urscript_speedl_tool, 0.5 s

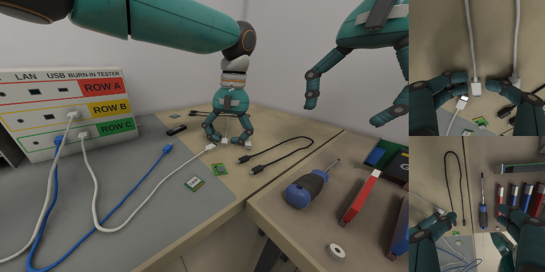R 232 68 224, -5 100 -5, 54 -1 -84, 73, tips 0 -46 145, 12 45 147, -12 45 146. L 59 199 330, -5 100 -6, 93 2 -36, 26, tips 0 22 129, 12 -21 130, -12 -21 130. Base. Head 0 29. Camera 198, 0 48 88, 100 0 0

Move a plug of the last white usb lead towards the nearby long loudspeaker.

speedl(in_tool([0.000, 0.000, 0.000, 0.00, 0.00, 0.00]), a=5) # right
rq_move(107) # right
set_thumb([0.000, 0.000, 0.000]) # right
set_index([0.000, 0.000, 0.000]) # right
set_middle([0.000, 0.000, 0.000]) # right
speedl(in_tool([0.000, 0.000, 0.000, 0.00, 0.00, 0.00]), a=5) # left
rq_move(230) # left
set_thumb([0.000, -0.007, 0.000]) # left
set_index([0.000, 0.012, 0.000]) # left
set_middle([0.000, 0.014, 0.001]) # left
set_base([0.000, 0.000, 0.000])
set_head([0.00, 0.00])
